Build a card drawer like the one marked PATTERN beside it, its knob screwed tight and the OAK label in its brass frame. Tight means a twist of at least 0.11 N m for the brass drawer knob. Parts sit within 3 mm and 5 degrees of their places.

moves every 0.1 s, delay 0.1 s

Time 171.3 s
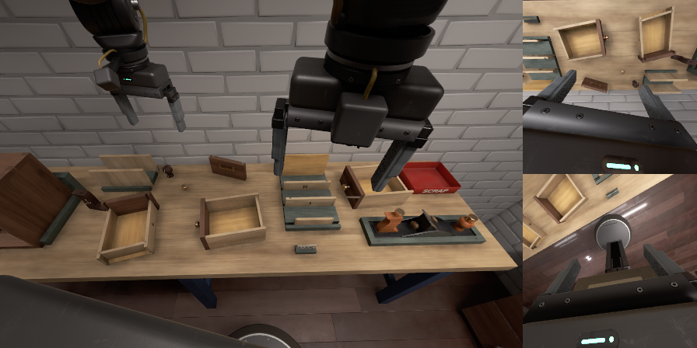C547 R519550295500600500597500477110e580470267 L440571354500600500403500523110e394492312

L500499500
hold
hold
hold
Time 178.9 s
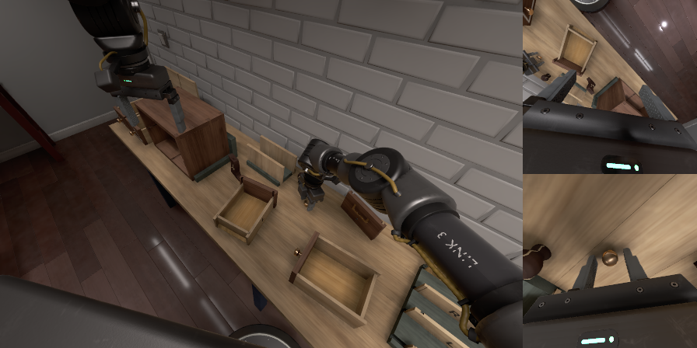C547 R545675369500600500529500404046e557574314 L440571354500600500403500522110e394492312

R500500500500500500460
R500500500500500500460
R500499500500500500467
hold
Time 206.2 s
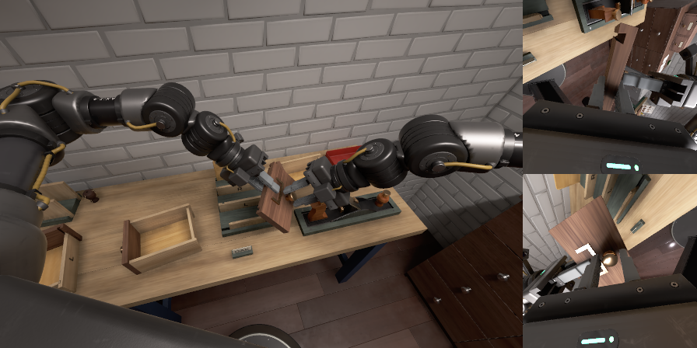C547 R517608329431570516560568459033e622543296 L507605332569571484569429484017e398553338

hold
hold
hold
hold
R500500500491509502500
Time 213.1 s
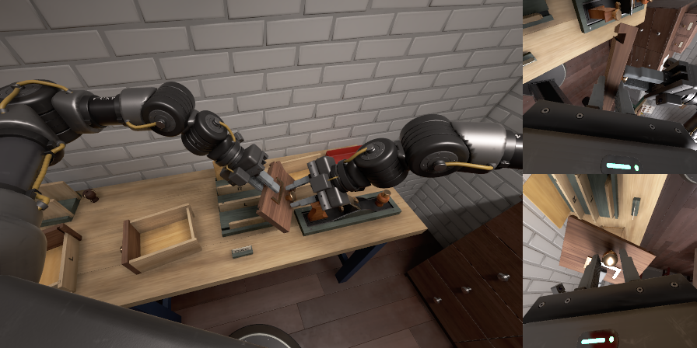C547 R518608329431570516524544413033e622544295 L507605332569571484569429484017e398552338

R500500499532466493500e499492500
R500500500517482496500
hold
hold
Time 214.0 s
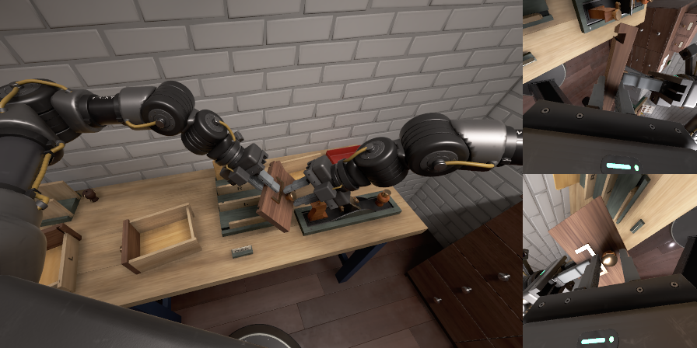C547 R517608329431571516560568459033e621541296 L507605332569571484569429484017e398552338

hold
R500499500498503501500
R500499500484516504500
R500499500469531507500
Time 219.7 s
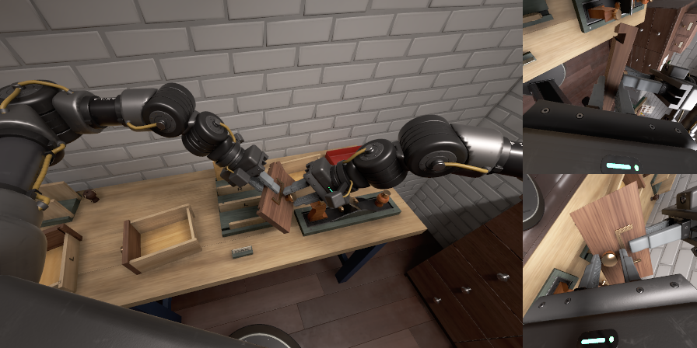C547 R517608329431571516432429520033e623552295 L507606332569571484569429484017e398553338

R500500500542458491500e499491500
R500499499542458491500
R500499499542458491500
R500500499541458490500
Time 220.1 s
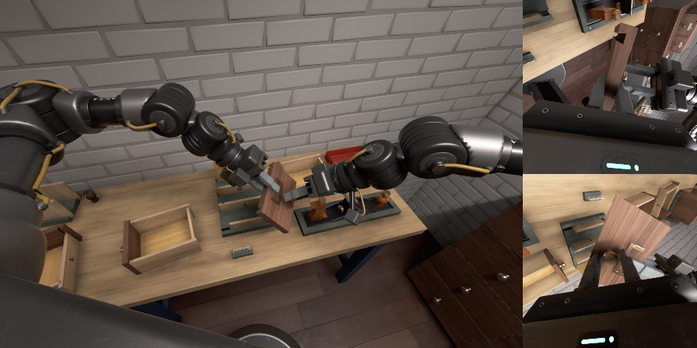C547 R517608329431570517435450443033e623549295 L507606332569571484569429484017e398553338

R500500500541458490500
R500500500541457491500
R500500500541457491500
R500499500542458491500e499491500
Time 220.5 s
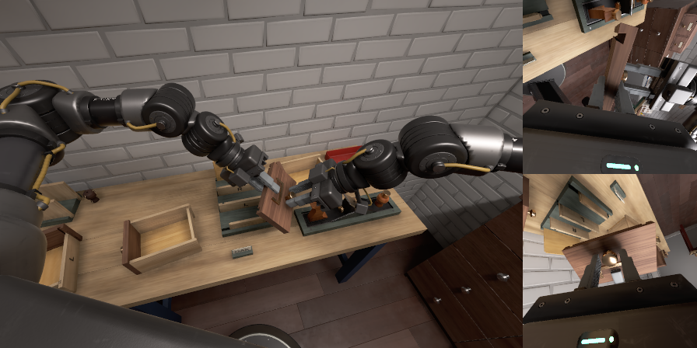C547 R517609329431570516480503402033e623547295 L507606332569571484569429484017e398553338

R500500499541459491500
R500500499541458491500
R500500499541458490500
R500499500533467493500
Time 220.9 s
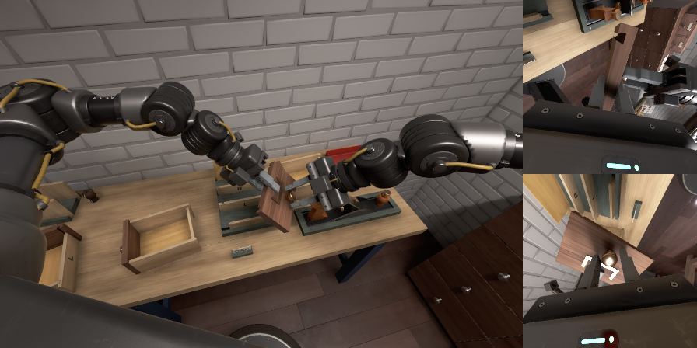C547 R517608329431570516531549419033e622544295 L507605332569571484569429484017e398552338

R500500500518482496500
hold
hold
hold
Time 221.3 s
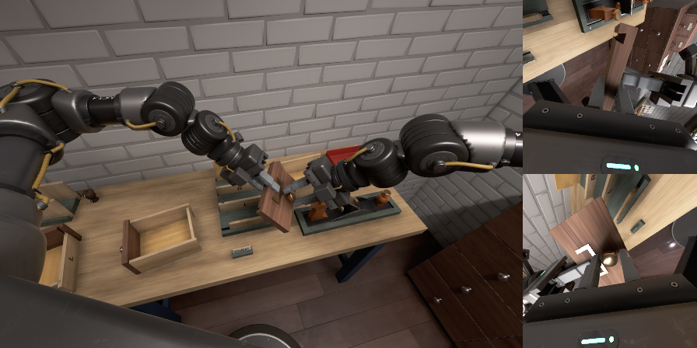C547 R517608329431570516560568459033e622542296 L507605332569571484569429484017e398552338

R500499499500500500467
hold
hold
R500500500
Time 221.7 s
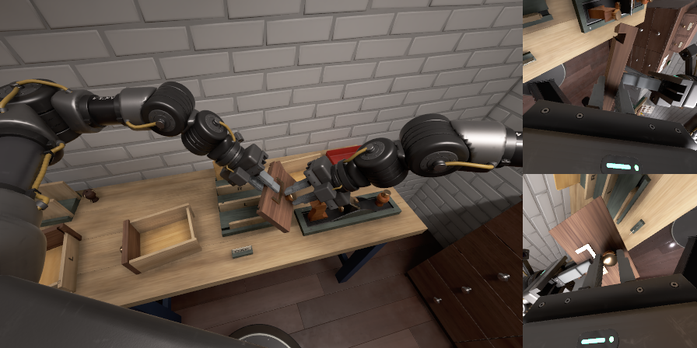C547 R518608329431571516560568459024e622542295 L507605332569571484569429484017e398552338

R500500500491509502500
R500500500476524506500e499502500
R500500500464537508500
R500500500459542509500
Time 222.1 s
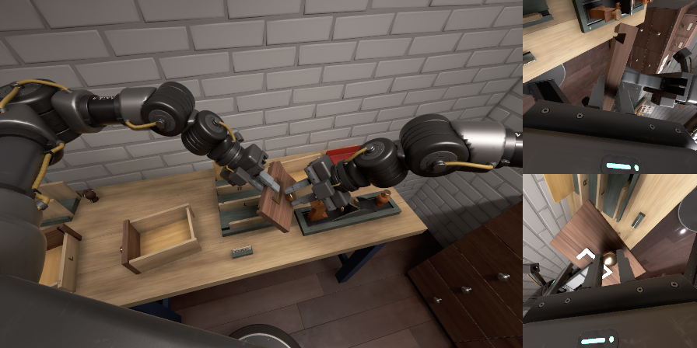C547 R517608329431570516551563442024e622543295 L507605332569571484569429484017e398552338

R500500499459542509500
R500500499459542509500
R500500500459542510500
R500500500459542510500e501506499
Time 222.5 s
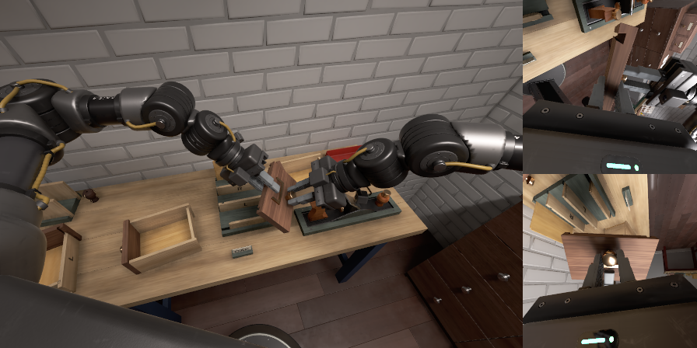C547 R517608329431570516489512401024e622546295 L507605332569571483569429484017e398552338

R500500500459542509500
R500499499459542509500
R500499499459542509500
R500500500458543509500
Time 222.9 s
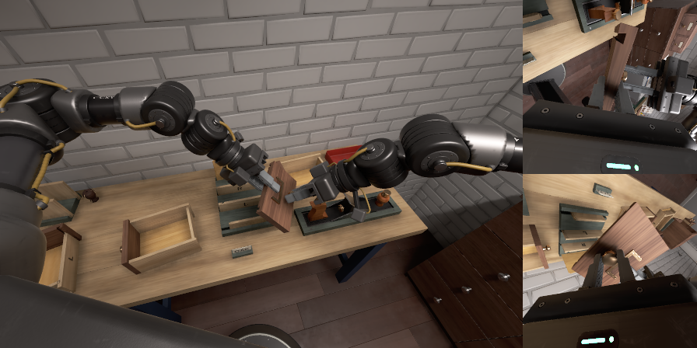C547 R517608329431570517440457433024e623548295 L507605332569571483569429484017e398552338

R500500500459542509500e500504500 Le499500501
R500500500459542510500
R500500499459542510500
R500499499459542509500
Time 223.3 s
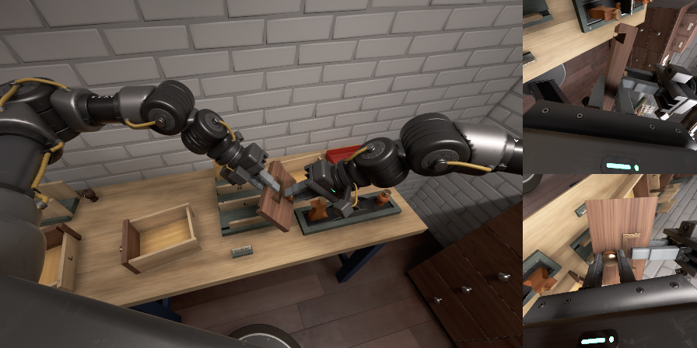C547 R517607329431571517430429508024e623550295 L507604332569571484569429484017e398551338

R500499499458542509500e500503500 Le499501500
R500500500458542510500
R500500500459543510500
R500500500459542509500
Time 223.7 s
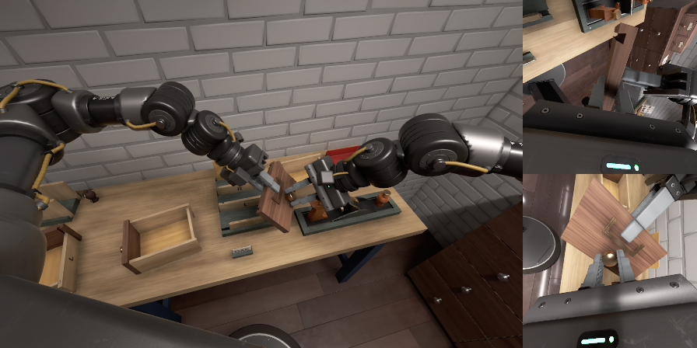C547 R517608329431571516459444572024e623553295 L507605332569571484569429484017e398552338

R500499500459542509500e500502500
R500500499458543510500
R500499499459542509500
R500499499459542509500
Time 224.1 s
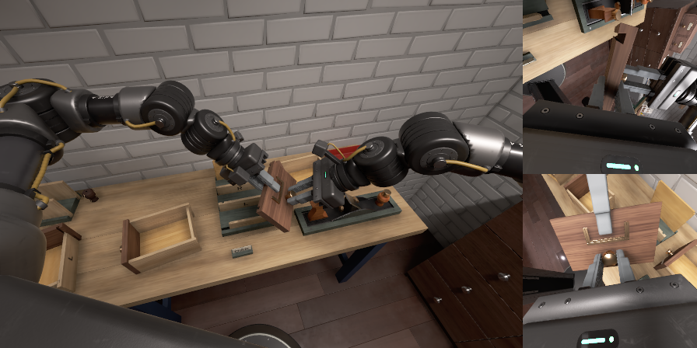C547 R517607329431571516523501597024e623554295 L507604332569571484569429484017e398552338

R500500500459543509500
R500500500459543510500
R500500500459542510500e502505498
R500499500459542509500
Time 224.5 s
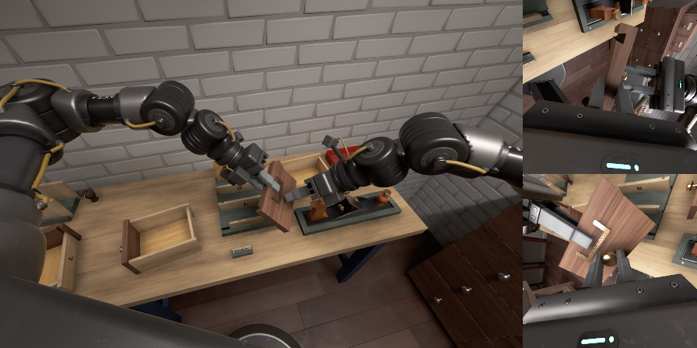C547 R517607329431571516566553553024e623558295 L507604332569571484569429484017e398552338

R500499499467534507500
R500500499482518504500
hold
hold
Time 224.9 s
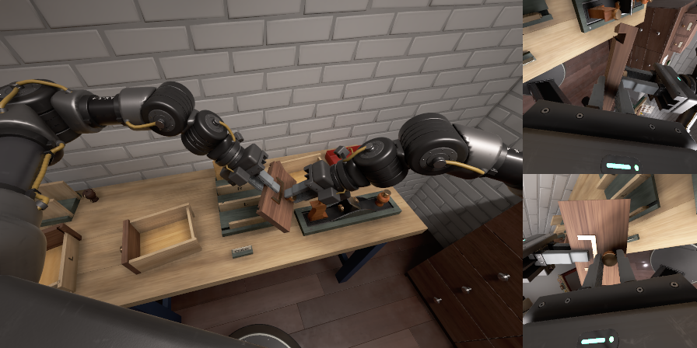C547 R517608329431571516572569503024e623560295 L507605332569570484569429484017e398552338

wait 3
R500499499
hold
hold
R500499499500500500510
R500499499500500500509
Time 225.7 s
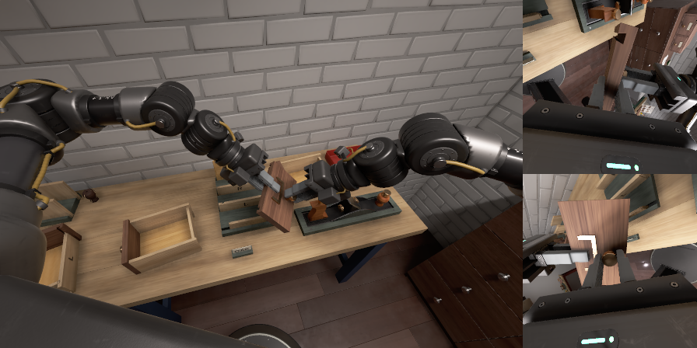C547 R517608329431571516572569503024e623560295 L508605332569570484569429484017e398552338

hold
hold
R500500500508492498500
R500500500522478495500
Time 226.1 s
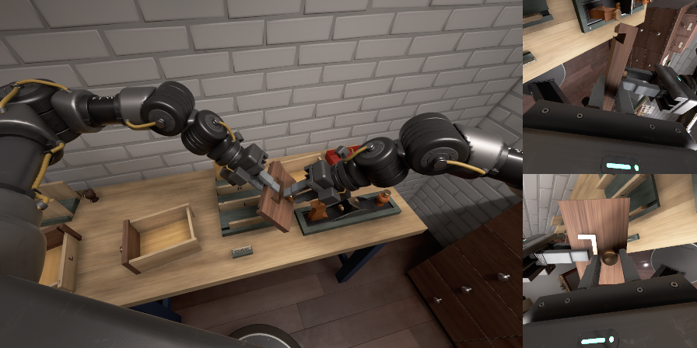C547 R517607329431571516572569504033e623559295 L507605332569571484569429484017e398552338

R500500500532467493500
R500500499536462492500
R501500500538461491500e501491500
R500500500538461491500
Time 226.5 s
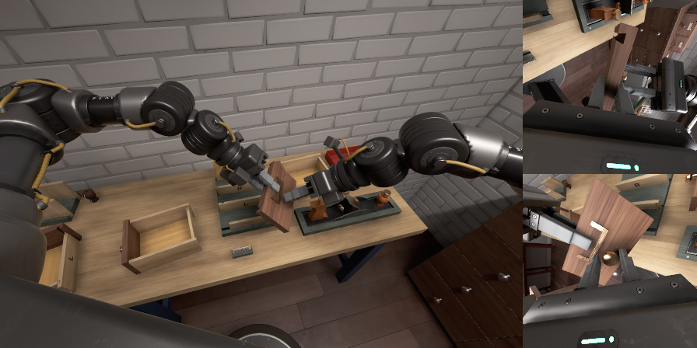C547 R517607329431571516566552554033e623558295 L507605332569571484569429484017e398552338

R500499500538461492500
R500499499537462492500
R500500500537462492500
R500500500538462492500e500492501
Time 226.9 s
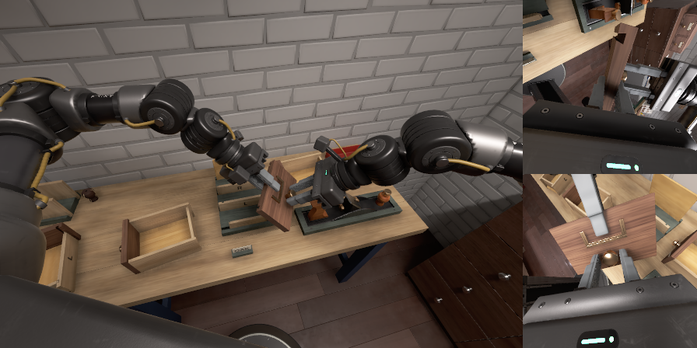C547 R518606329431571516521498598033e623555295 L507604332569571484569429484017e398551338

R500500500538462492500
R500500499538462491500
R500500499537462491500
R500499500538462491500
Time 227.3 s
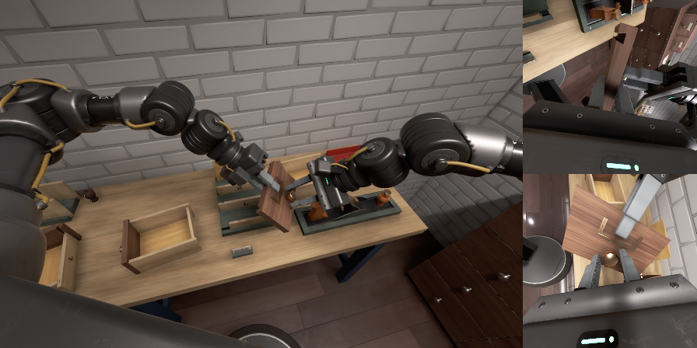C547 R517607329432571517467450580033e623553295 L507604332569571484569429484017e398552338

R500500500537462492500
R500500500537462492500
R500500500530470493500e501494501
R500499499517483496500
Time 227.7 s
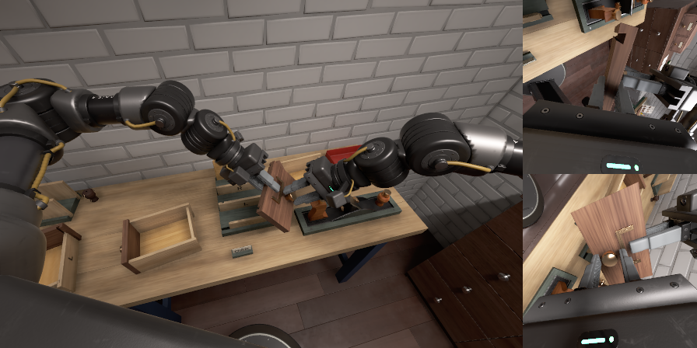C547 R517607329431571517435430528033e623551295 L507604332569571484569429484017e398552338

R500499499
hold
hold
R500500500500501500467
hold
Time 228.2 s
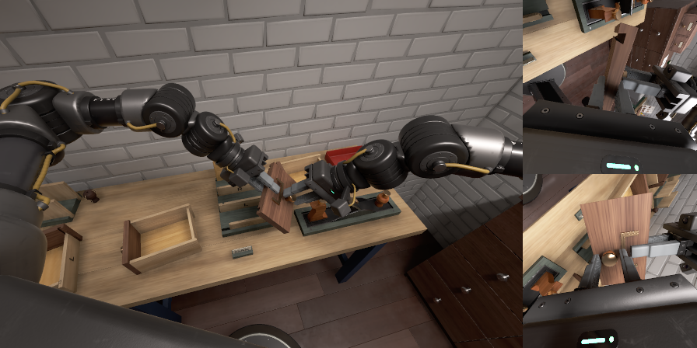C547 R518608329431571517429430507033e623551295 L507606332569571484569429484017e398553338

hold
hold
R500500500497502501500
R500500500485514504500
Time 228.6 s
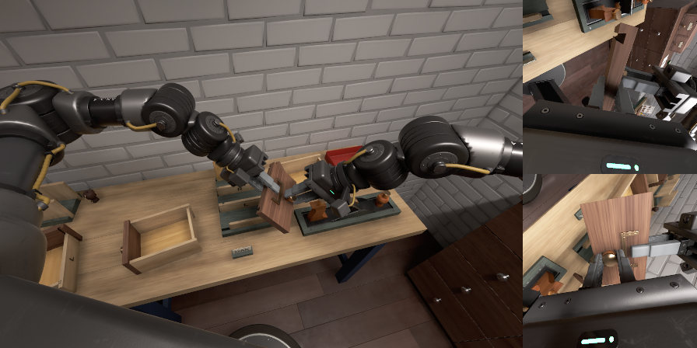C547 R518608329431571517429430508024e623551295 L507606332569571484569429484017e398553338

R500500500472528507500
R500500499465536508500
R500500499463538508500
R500499500463538508500e499502501
